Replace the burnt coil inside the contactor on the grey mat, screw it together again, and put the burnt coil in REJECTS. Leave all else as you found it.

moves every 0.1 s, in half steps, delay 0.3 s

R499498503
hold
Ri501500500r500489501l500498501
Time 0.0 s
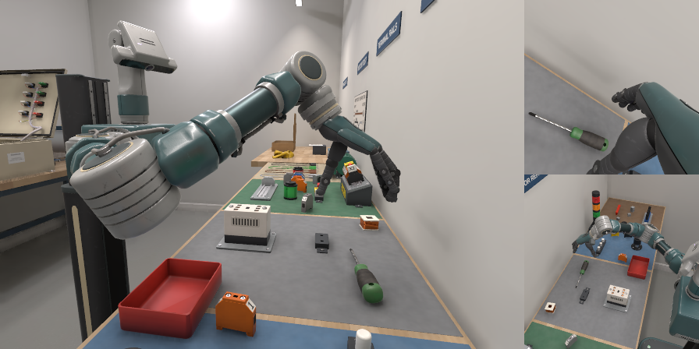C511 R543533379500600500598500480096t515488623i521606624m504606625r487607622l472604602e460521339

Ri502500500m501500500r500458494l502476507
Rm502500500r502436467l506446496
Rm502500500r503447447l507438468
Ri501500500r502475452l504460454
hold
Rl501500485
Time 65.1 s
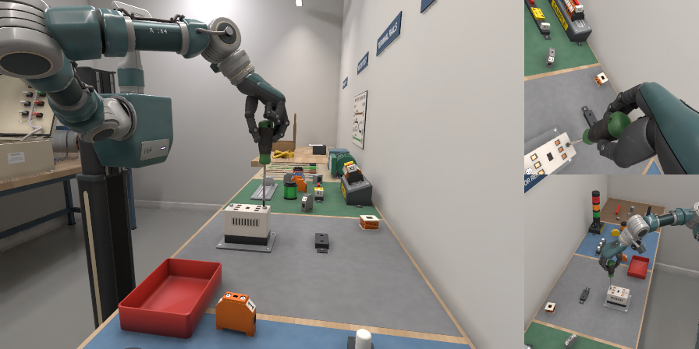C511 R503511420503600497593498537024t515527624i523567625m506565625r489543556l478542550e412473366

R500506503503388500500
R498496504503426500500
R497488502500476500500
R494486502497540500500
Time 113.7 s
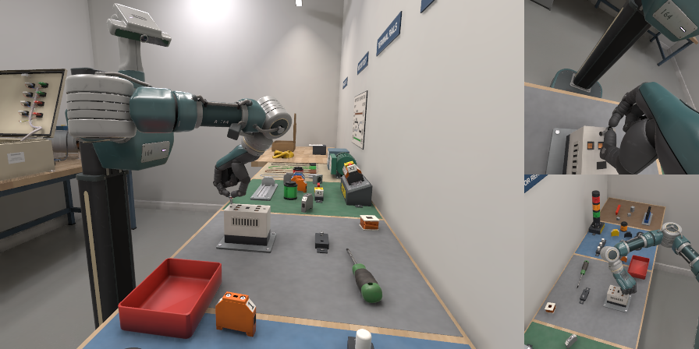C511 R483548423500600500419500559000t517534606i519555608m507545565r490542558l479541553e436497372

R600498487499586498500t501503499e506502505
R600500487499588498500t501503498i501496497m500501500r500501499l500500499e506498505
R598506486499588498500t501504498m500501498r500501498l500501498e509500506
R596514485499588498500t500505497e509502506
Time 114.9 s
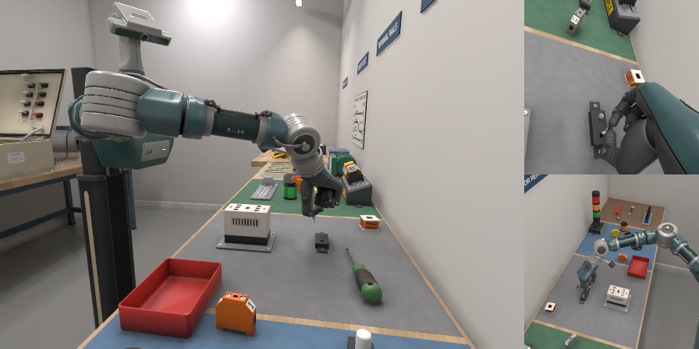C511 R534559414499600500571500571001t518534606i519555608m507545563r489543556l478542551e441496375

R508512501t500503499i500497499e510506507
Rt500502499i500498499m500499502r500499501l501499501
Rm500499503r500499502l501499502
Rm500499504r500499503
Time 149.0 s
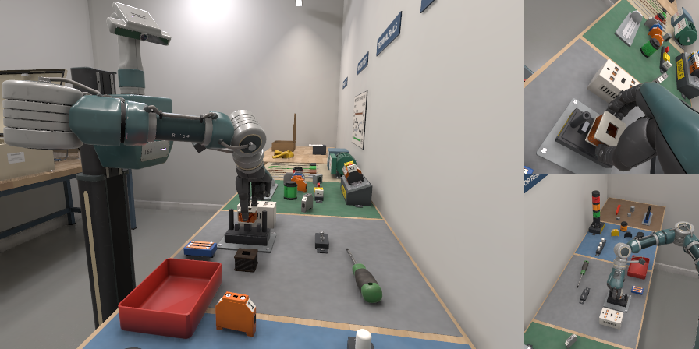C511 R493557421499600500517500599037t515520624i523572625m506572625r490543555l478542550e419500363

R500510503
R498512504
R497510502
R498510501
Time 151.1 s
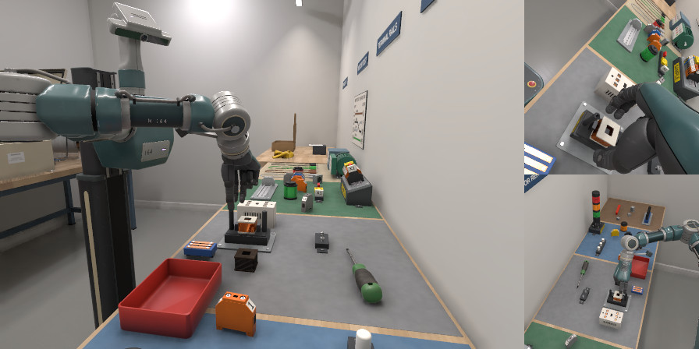C511 R483548414500600500517500599057t515510625i524583626m506583625r490542557l478541552e408497360

R466540478r500500502
R484540492r500500502l500500502
R494534499
R498520501500500500500
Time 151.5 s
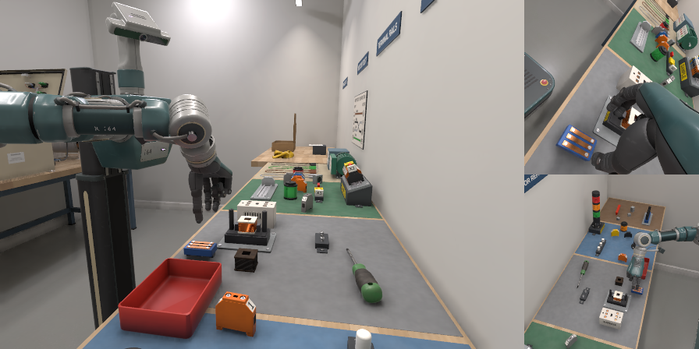C511 R469552404500600500517500599062t515508625i524585626m506585625r490540564l479539558e391501358

hold
hold
hold
R498518504
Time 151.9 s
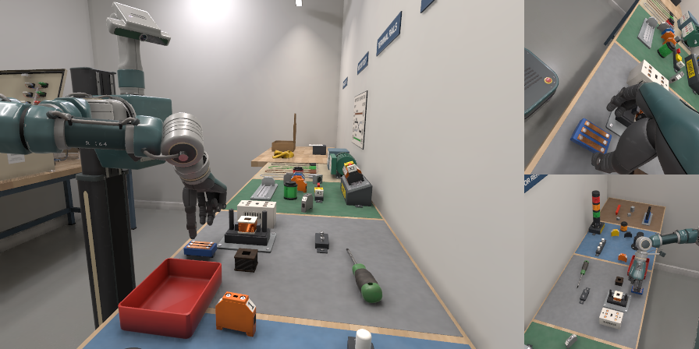C511 R467559402500600500517500599062t515508625i524585626m506585625r490540566l479539560e389502358

R498536504499500498500
R498544504
R500538503
R500532503
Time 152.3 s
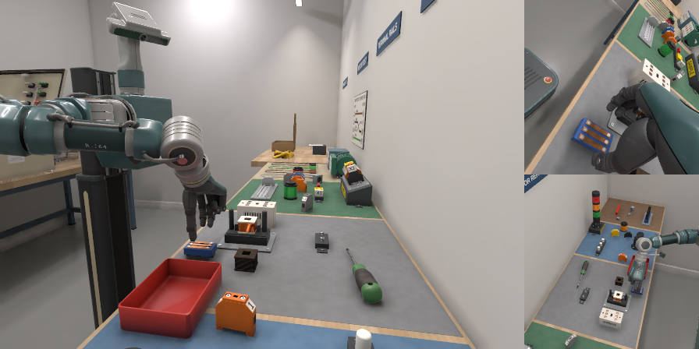C511 R467561403500600500517500599062t515508625i524585626m506585625r490540566l479539560e389502358

R500524503
R500514503
hold
hold
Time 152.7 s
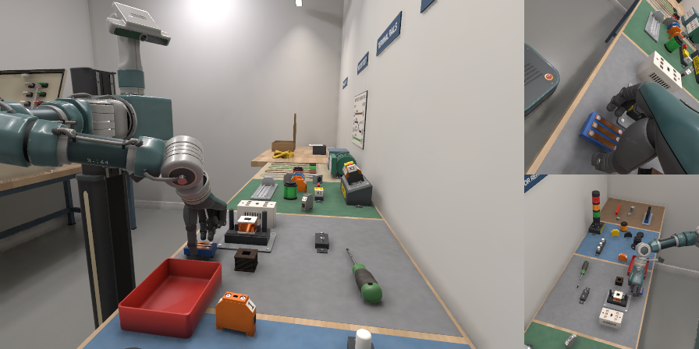C511 R467569403500600500517500599062t515508625i524585626m506585625r490540566l479539560e390504358

hold
Rt500504500i500496500m500495500
R498498501
Rt500504500i500496500m500495500
Rt500504500i500496500m500495500
Rt500504500i500495500m500495500
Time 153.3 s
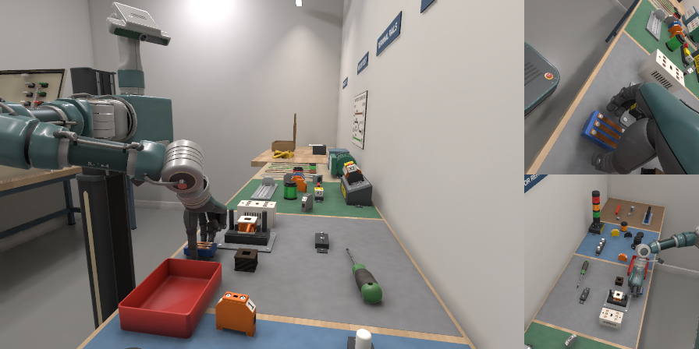C511 R467570403500600500517500599061t515509625i523585626m506585625r490540566l479539560e390505358

Ri500495500m500495500
Rt500504500i500495500m500495500
Rt500504500i500494500m500495500
Rt500504500i500494500m500495500
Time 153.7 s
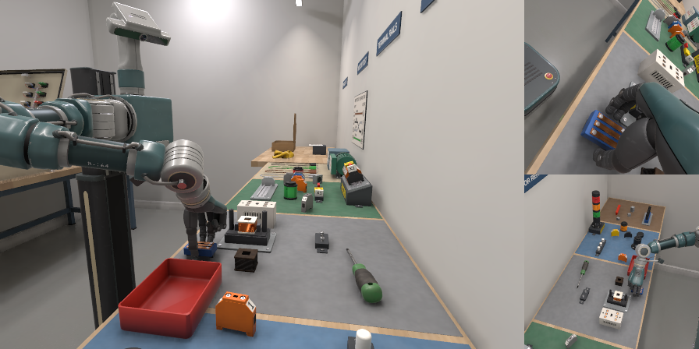C511 R467570403500600500517500599049t515514625i523579626m506578625r490540566l479539560e390505358

Rt500505500i500494500m500495500
Rt499505500i500494500m500495500
Rt499500500i500494500m500495500
Rt500504499i500497499m500498499r500500499
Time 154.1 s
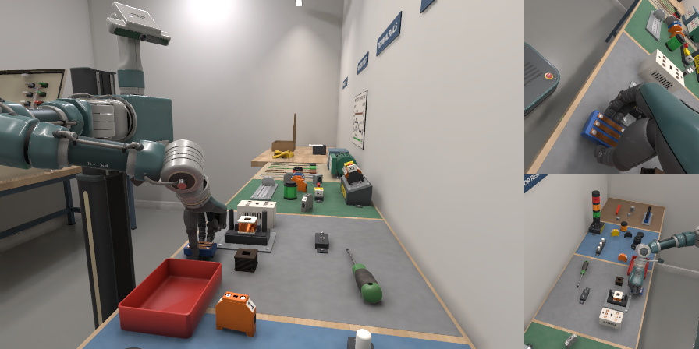C511 R467570403500600500517500599039t516518625i523572626m506572625r490540566l479539560e390505358

Rt501510498i500497498m500497498r500500498l500501498
Rt502517497i499496498m500496498r500500497l501500497
Ri499494499m500495498r500500497l501501497
R500478503i499493499m500493498r500500497l501501497
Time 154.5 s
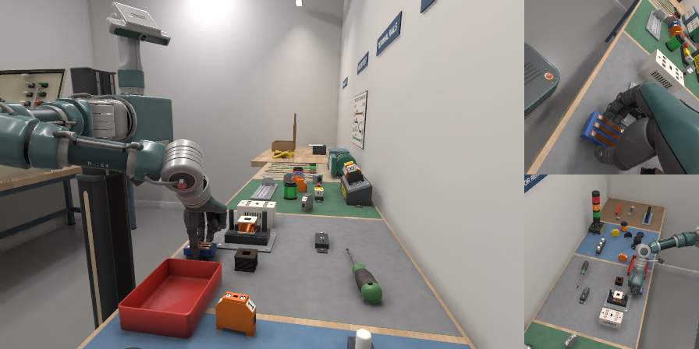C511 R467570403500600500517500599035t515518625i524568626m506568626r490540566l479539560e390505358

R500440503r500500497e493482498
R502410506t501513497r500500497l500500498
R507400510r500500497l500500498
R523412520
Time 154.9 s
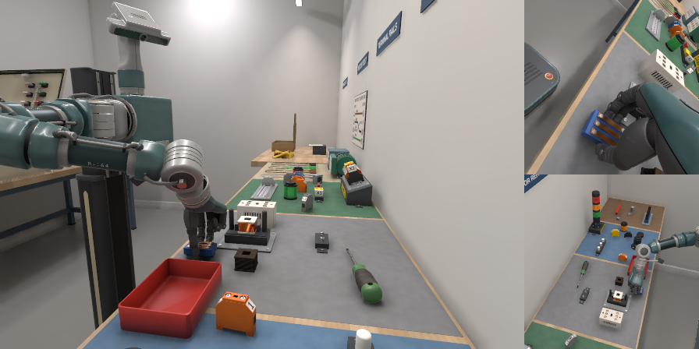C511 R467569403500600500517500599033t516521624i524569626m506569625r490540563l479540556e390505358

R547430535r500501497l500501498
R563452550e578476506
R574472557e588478511
R572488556r499501498l500501498
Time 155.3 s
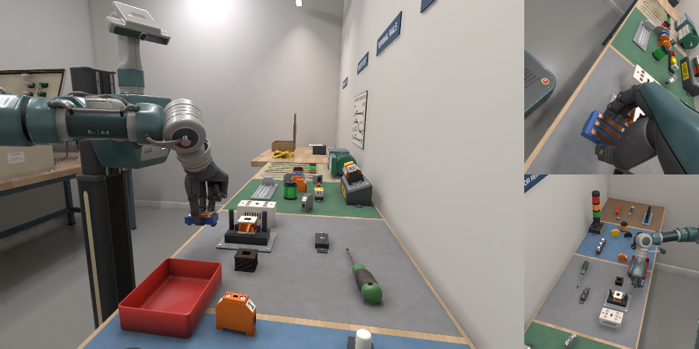C511 R469550404501600500517500599033t516520624i524569626m506569625r490540559l479540554e391500358

R566500553
R551510544
R537520532r500502499
R522526519
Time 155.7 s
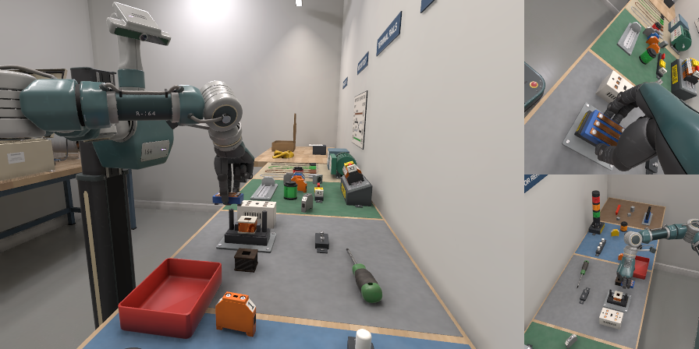C511 R484544415500600500517500599033t516520624i524569626m506569625r490541557l479541552e408496360

R509526508
R500520503
R497518502
R497512502
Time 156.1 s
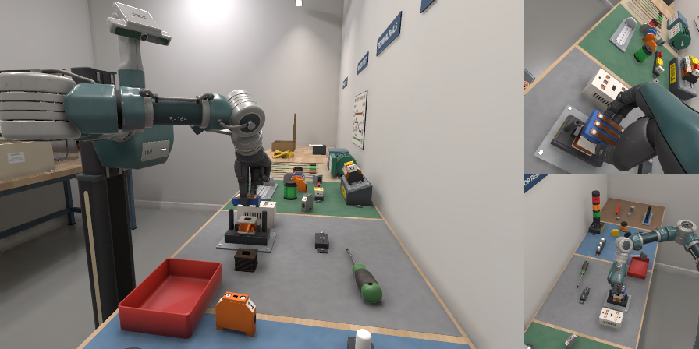C511 R493548421500600500517500599033t516520624i524569626m506569625r490543556l478542551e419497363

hold
hold
hold
R500500503
